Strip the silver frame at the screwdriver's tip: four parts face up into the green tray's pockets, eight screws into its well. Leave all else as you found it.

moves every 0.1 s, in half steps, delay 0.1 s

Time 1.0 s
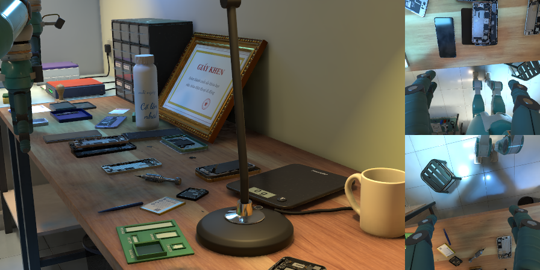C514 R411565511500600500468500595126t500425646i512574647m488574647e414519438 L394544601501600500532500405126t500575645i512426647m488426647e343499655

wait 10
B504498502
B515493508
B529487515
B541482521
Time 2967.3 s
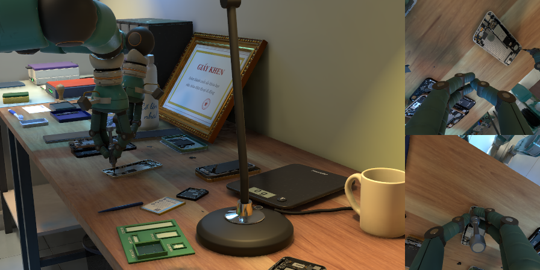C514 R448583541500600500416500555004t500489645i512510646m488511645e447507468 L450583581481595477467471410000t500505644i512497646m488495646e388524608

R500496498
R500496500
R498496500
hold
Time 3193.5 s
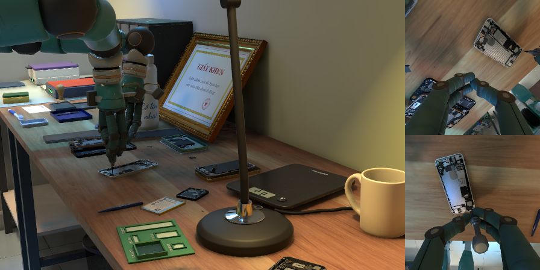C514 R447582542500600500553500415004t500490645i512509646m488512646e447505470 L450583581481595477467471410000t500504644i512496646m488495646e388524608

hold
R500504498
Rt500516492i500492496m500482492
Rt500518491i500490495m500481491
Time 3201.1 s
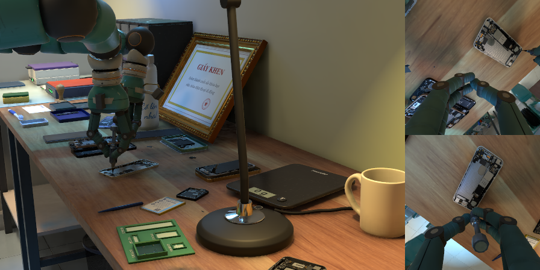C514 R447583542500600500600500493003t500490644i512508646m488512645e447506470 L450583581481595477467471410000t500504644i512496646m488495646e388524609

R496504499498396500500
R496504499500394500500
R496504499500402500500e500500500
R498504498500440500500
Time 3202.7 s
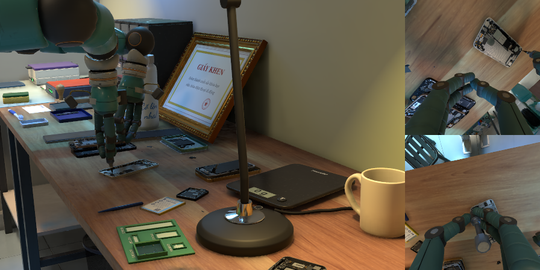C514 R446583541500600500458500591003t500490644i512508646m488512645e447508468 L450583581481595477467471410000t500504644i512496646m488495646e388524608

R501504496500402500500
R502504498500438500500
hold
hold
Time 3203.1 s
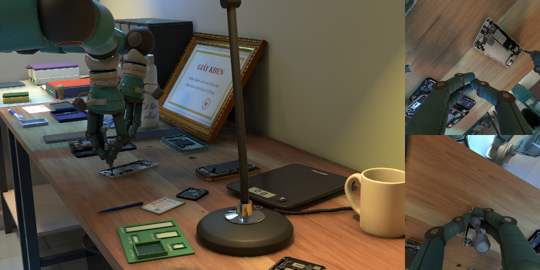C514 R446583540500600500416500554003t500490644i512508646m488512645e447508468 L450583581481595477467471410000t500504644i512496646m488495646e388524608

hold
R502504498500470500500
R502504498500438500500
R502504498498416500500
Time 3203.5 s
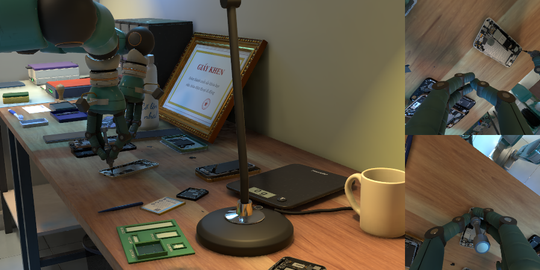C514 R446583540500600500406500535003t500490644i512508646m488512645e447508467 L450583581481595477467471410000t500504644i512496646m488495646e388524608

R504504499498402500500e500502502
R504504501500396500500
R504504501500396500500
R504504501500396500500e500502502
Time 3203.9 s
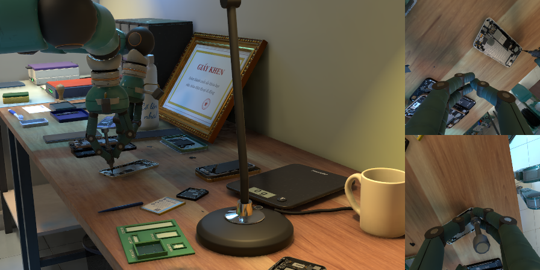C514 R447583540500600500404500472003t500490644i512508646m488512645e447508467 L450583581481595477467471410000t500504644i512496646m488495646e388524608

R502504502498396500500
R503504504498396500500
R503504504500402500500
R500504502500438500500e500500502
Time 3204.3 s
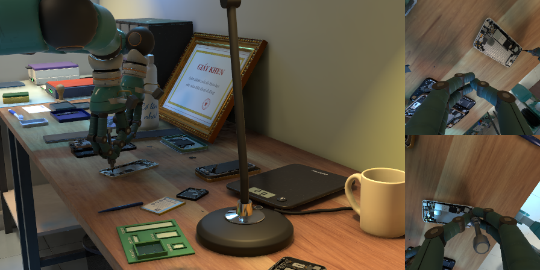C514 R448583541500600500457500410003t500490644i512508646m488512645e447510468 L450583581481595477467471410000t500504644i512496646m488495646e388524608

R500504500500476500500
hold
hold
hold
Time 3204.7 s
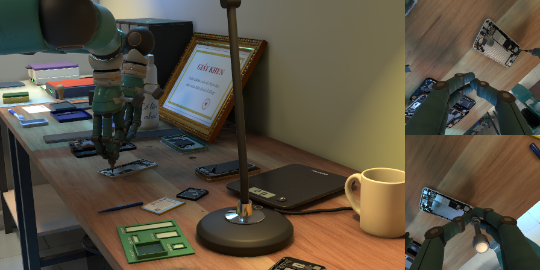C514 R448583541500600500467500406003t500490644i512508646m488512645e447509468 L450583581481595477467471410000t500504644i512496646m488495646e388524609

hold
R500500500
R500496500
R500496500
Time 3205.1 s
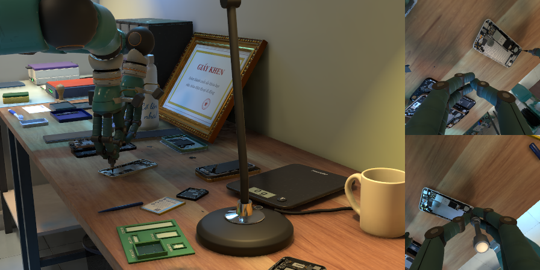C514 R448583541500600500467500406003t500490644i512508646m488512645e447509468 L450583581481595477467471410000t500504644i512496646m488495646e388524609

Rt500514494i500493497m500484493
Rt500513494
R500502500
R500504500
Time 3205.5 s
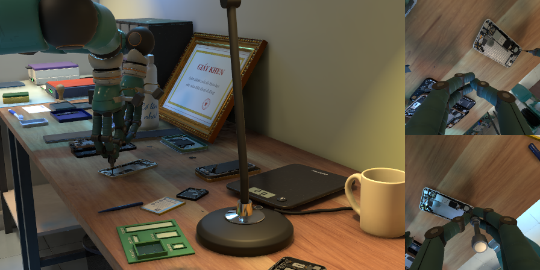C514 R448583541500600500466500406004t500489645i512508646m488512645e447509468 L450583581481595477467471410000t500504644i512496646m488495646e388524609

R500506500
hold
R500506500
Rt500516492i500492496m500483492
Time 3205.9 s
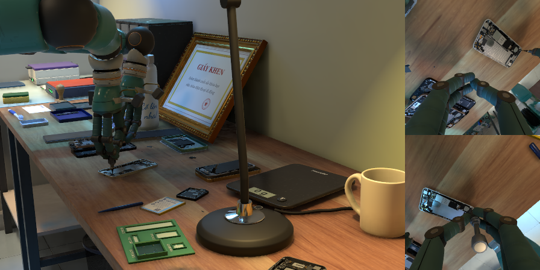C514 R448583541500600500466500406004t500489645i512508646m488512645e447509468 L450583581481595477467471410000t500504644i512496646m488495646e388524609

Rt500518491i500490496m500482492
Rt500520490i500488495m500480491
hold
hold
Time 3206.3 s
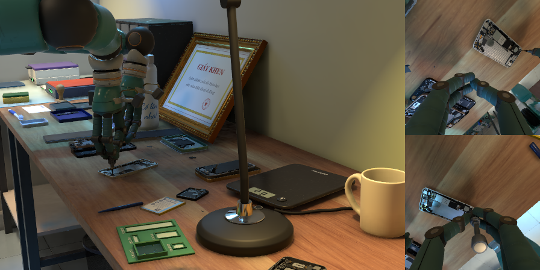C514 R448583541500600500466500406003t500490645i512508646m488512645e447509468 L450583581481595477467471410000t500504644i512496646m488495646e388524609

R500500500
R498494500
hold
Rt500514493i500493497m500484493
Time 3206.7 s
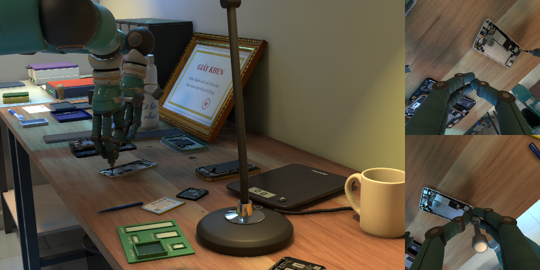C514 R448582541500600500466500406003t500490645i512508646m488512645e447509468 L450583581480595477467471410000t500504644i512496646m488495646e388524609

R500502500i500494497
hold
R500504502
R500504500
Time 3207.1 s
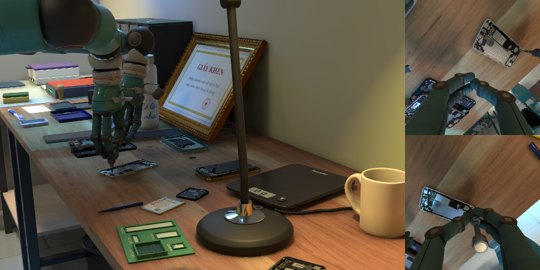C514 R448583541500600500466500406004t500490645i512509646m488512645e447509468 L450583581481595477467471410000t500504644i512496646m488495646e388524609

R500504500
R500504500
R500504500i500492497
Rt500517492i500491496m500482492
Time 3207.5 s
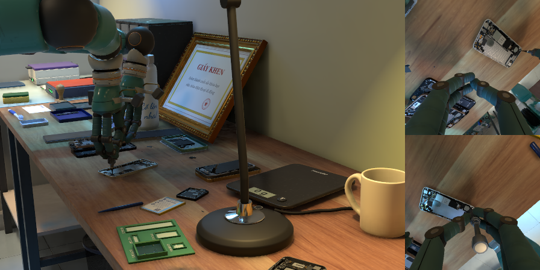C514 R448583541500600500466500406004t500490645i512509646m488512645e447509468 L450583581481595477467471410000t500504644i512496646m488495646e388524609

Rt500519490i500489495m500480491
Rt500520490i500488495
hold
hold
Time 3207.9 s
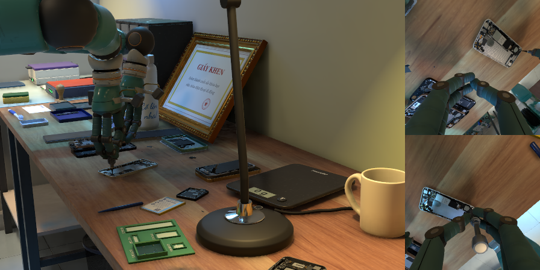C514 R448583541500600500466500406003t500490645i512508646m488512645e447509468 L450583581481595477467471410000t500504644i512496646m488495646e388524609

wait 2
R500502500
R500500500
R500498500
R500494500t500517491i500491496m500482491
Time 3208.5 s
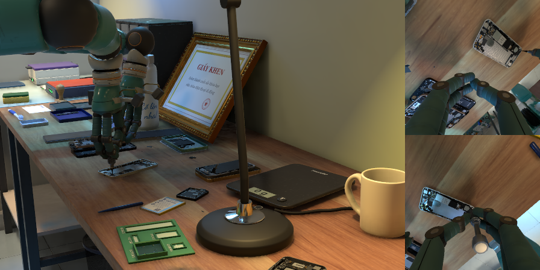C514 R448583541500600500466500406003t500490645i512508646m488512645e447509468 L450583581481595477467471410000t500504644i512496646m488495646e388524609

R500490500t500513494i500494498m500484494
R500486500
R500488498500526500500m500484493
R500494498500566502500i500493497e500494498
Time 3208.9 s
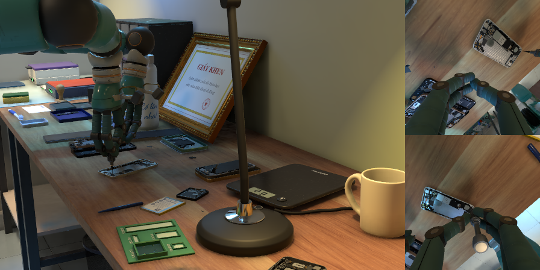C514 R448581541500600500466500406004t500490645i512509646m488512646e447508468 L450583581481595477467471410000t500504644i512496646m488495646e388524609

R498498498500594502500
R498500498500602500500t500515493i500492497
R498500498500604500500t500517492i500491496m500482492e498490502
R497500496500604500500t500519490i500489495m500480491
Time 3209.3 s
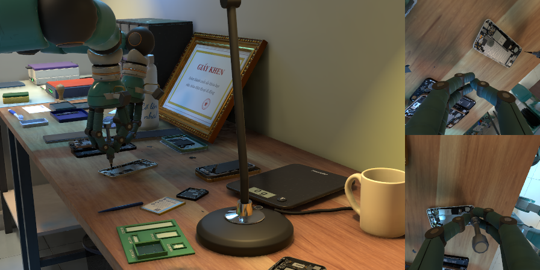C514 R447580541500600500414500449004t500490645i512509646m488512646e447507467 L450583581481595477467471410000t500504644i512496646m488495646e388524608

R496498499500604500500t500520489i500488494m500479490
R496502499500604500500
R496500503500602500500i500489495e500496502
R496500503500602500500
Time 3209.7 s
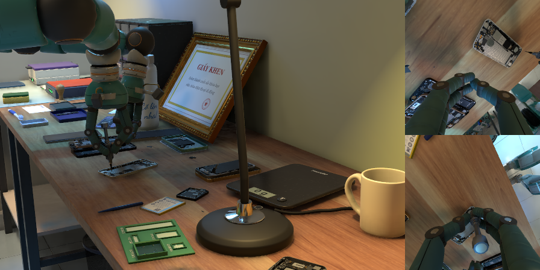C514 R447580540500600500401500514003t500490645i512508646m488512646e447507467 L450583581480595477467471410000t500504644i512496646m488495646e388524608

R496500503500604500500
R498498502500604500500e499490504
R498500500500604500500
R499500504500604500500
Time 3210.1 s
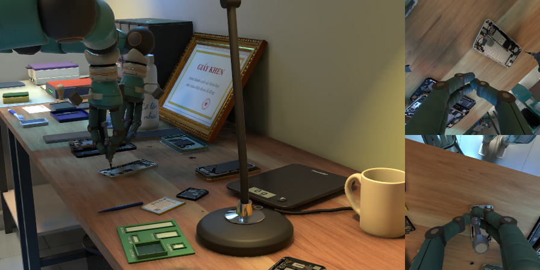C514 R446580541500600500445500584003t500490645i512508646m488512646e447505468 L450582581481595477467471410000t500504644i512496646m488495646e388524608

R497502505500604500500
R499500504500602500500e499492506
R500498502502576500500
R500498500502536500500
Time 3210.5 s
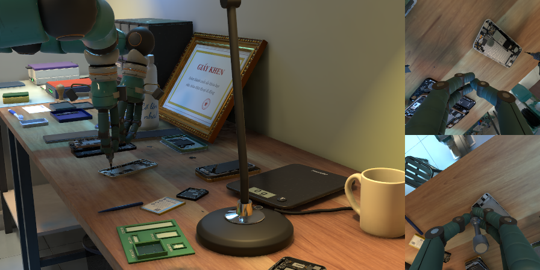C514 R446580542500600500516501599003t500490645i512508646m488512646e447504469 L450583581481595477467471410000t500504644i512496646m488495646e388524608

Rt500517491i500491496m500481491
Rt500513494i500494498m500484493
hold
R500500502500526500500
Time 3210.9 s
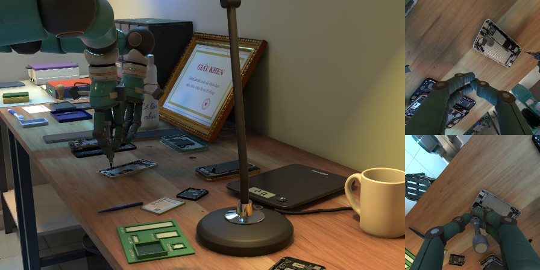C514 R445580542500600500524500597004t500490645i512509646m488512646e447504469 L450583581480595477467471410000t500504644i512496646m488495646e388524608

R500500502500568500500
R503500504500596500500
R503500504500606500500t500515493i500493497m500483492e499494508
R502500502500606500500t500517491i500491496m500482491
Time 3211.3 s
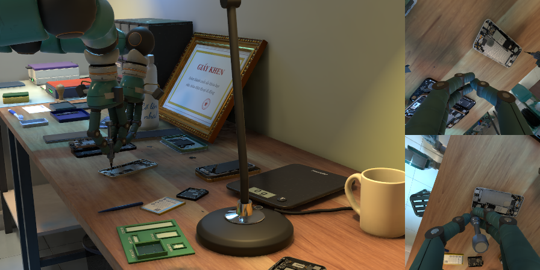C514 R446580542500600500569500572004t500490645i512509646m488512646e447504470 L450583581481595477467471410000t500504644i512496646m488495646e388524608

R502498502500606500500t500519490i500489495m500480490
R504498501500606500500t500520489i500488495m500479490
R504500501500606500500i500489495e499490504
R504500499500604500500
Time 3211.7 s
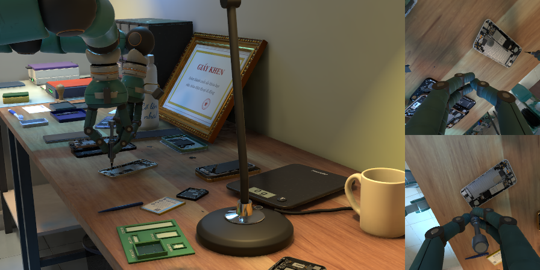C514 R446580542500600500599500512003t500490645i512508646m488512646e447504470 L450583581481595477467471410000t500504644i512496646m488495646e388524608

R504500499500604500500
R504500497500606500500
R504500497500606500500e498490500
R504504497500578500500
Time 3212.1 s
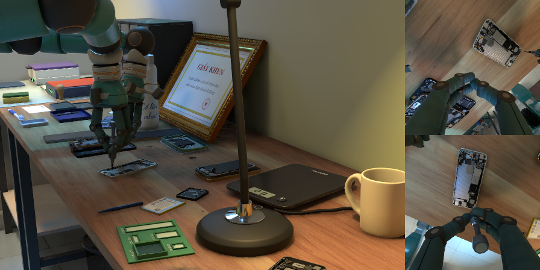C514 R447580542499600500573500432003t500490645i512508646m488512646e447502470 L450583581481595477467471410000t500504644i512496646m488495646e388524608

R502510502500536498500
R500516500t500517491i500491496m500481491
R500510500t500513494i500494498m500484493
R500508500
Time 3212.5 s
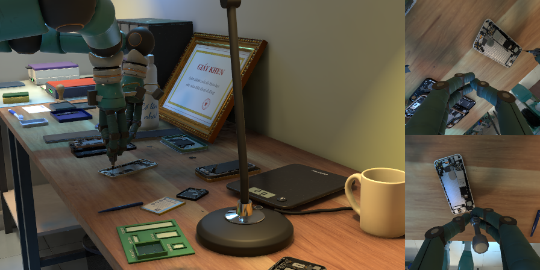C514 R448582542500600499553499415003t500490645i512508646m488512646e447502471 L450583581480595477467471410000t500504644i512496646m488495646e388524608

hold
R500504500
R500506500t500516492i500492496m500483492
Rt500515493i500493497
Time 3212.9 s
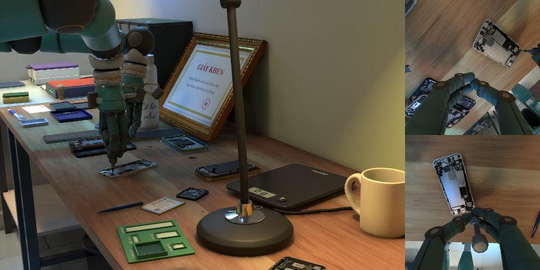C514 R448583542500600499554499416004t500489645i512509646m488512646e447503471 L450583581481595477467471410000t500504644i512496646m488495646e388524608

Rt500517491i500491496m500482491
Rt500519490i500490496m500480491
Rt500520489i500489495m500480490
hold
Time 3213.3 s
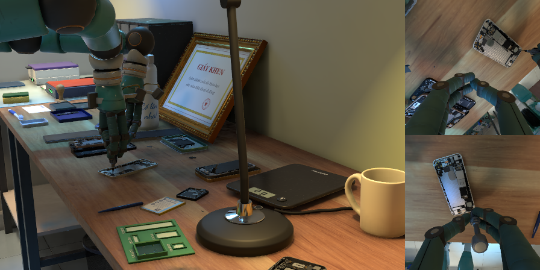C514 R448583542500600499554499416003t500490645i512508646m488512645e447503471 L450583581481595477467471410000t500504644i512496646m488495646e388524608

hold
hold
hold
hold
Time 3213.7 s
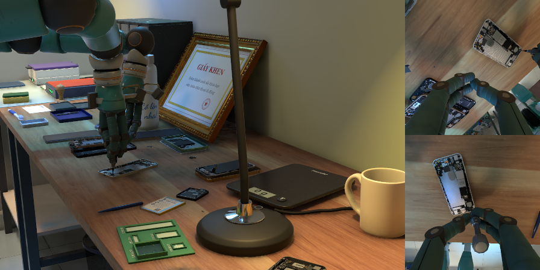C514 R448583542500600499554499416003t500490644i512508646m488512645e447503471 L450583581481595477467471410000t500504644i512496646m488495646e388524608

hold
hold
hold
hold
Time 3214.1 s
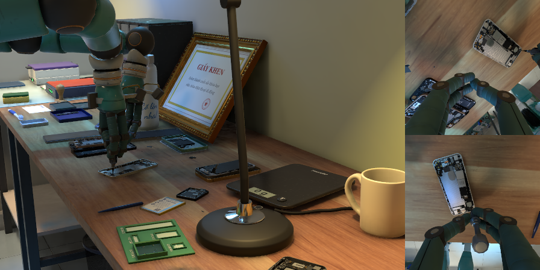C514 R448583542500600499554499416003t500490644i512508646m488512645e447503471 L450583581481595477467471410000t500504644i512496646m488495646e388524608

hold
R500500500
R500496500
R500496500
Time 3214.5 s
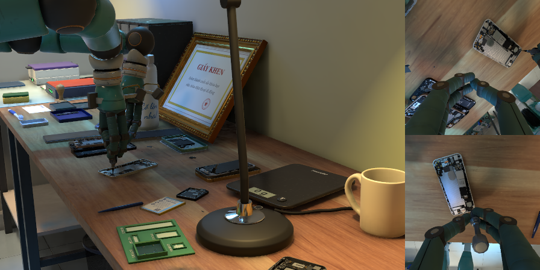C514 R448583542500600499554499416003t500490644i512508646m488512645e447503471 L450583581481595477467471410000t500504644i512496646m488495646e388524608

Rt500514493i500493497m500483492
R500500498t500513494i500494498m500484493
R500502500
R500504500
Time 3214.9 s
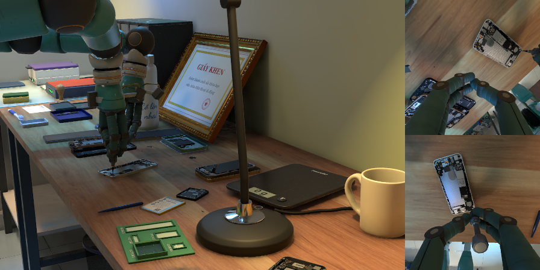C514 R448583542500600499554499416004t500489645i512509646m488512645e447502471 L450583581481595477467471410000t500504644i512496646m488495646e388524608

R500504500
R500504500
R500506500
Rt500516492i500492496m500483492
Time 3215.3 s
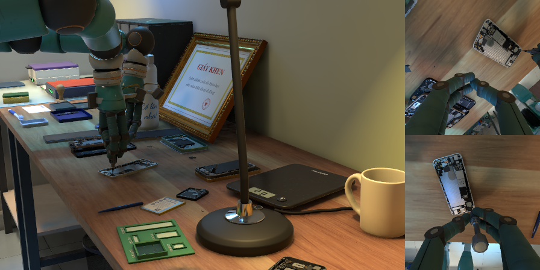C514 R448583542500600499554499416004t500489645i512509646m488512645e447503471 L450583581481595477467471410000t500504644i512496646m488495646e388524608

Rt500518491i500491496m500481492
Rt500520489i500489495m500480490
hold
hold
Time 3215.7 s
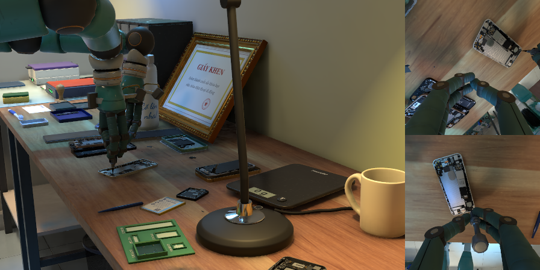C514 R448583542500600499554499416003t500490644i512508646m488512645e447503471 L450583581481595477467471410000t500504644i512496646m488495646e388524608

R500500500
R500496500
R500494500
R500496500t500514493i500494497m500484493
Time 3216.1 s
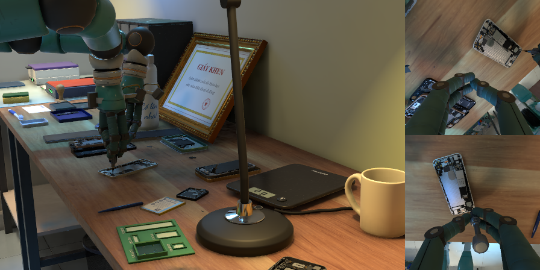C514 R448583542500600499554499416003t500490644i512508646m488512645e447503471 L450583581480595477467471410000t500504644i512496646m488495646e388524608

R500500500t500513494i500495498
R500504500
R500504500i500494498
R500504500
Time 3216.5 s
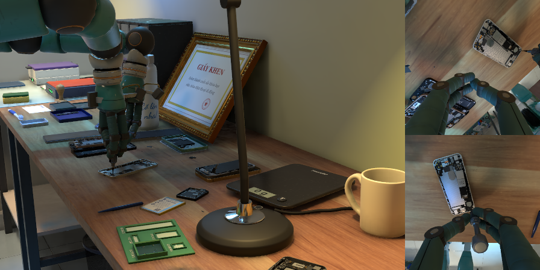C514 R448583542500600499554499416004t500489645i512509646m488512645e447503471 L450583581481595477467471410000t500504644i512496646m488495646e388524608

R500504500
hold
Rt500516492i500492496m500483492
Rt500518491i500490496m500481492
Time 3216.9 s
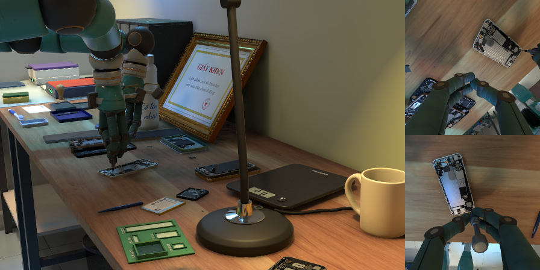C514 R448583542500600499554499416004t500489645i512508646m488512645e447503471 L450583581481595477467471410000t500504644i512496646m488495646e388524608

Rt500520489i500489495m500480490
hold
hold
R500504500
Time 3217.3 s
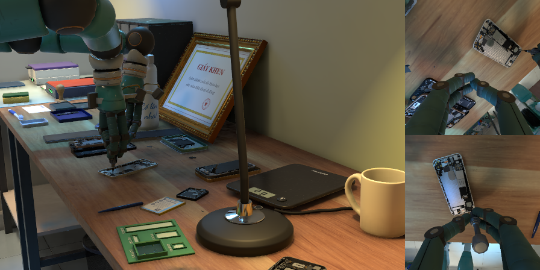C514 R448583542500600499554499416003t500490644i512508646m488512645e447503471 L450583581481595477467471410000t500504644i512496646m488495646e388524608

hold
hold
hold
hold
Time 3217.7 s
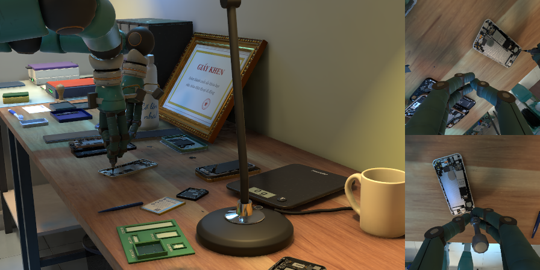C514 R448583542500600499554499416003t500490644i512508646m488512645e447503471 L450583581481595477467471410000t500504644i512496646m488495646e388524608

hold
hold
hold
hold
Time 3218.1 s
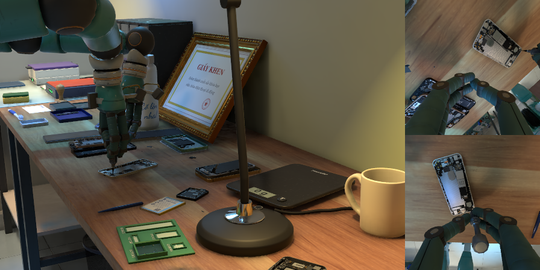C514 R448583542500600499554499416003t500490644i512508646m488512645e447503471 L450583581481595477467471410000t500504644i512496646m488495646e388524608

R500500498
R500496498
R498496500
Rt500514493i500494497m500484493
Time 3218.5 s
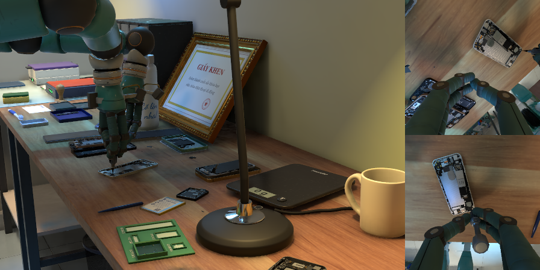C514 R448583542500600499554499416003t500490644i512508646m488512645e447503471 L450583581480595477467471410000t500504644i512496646m488495646e388524608

Rt500513494i500495498
R500502500
R500504500i500494498
R500506500
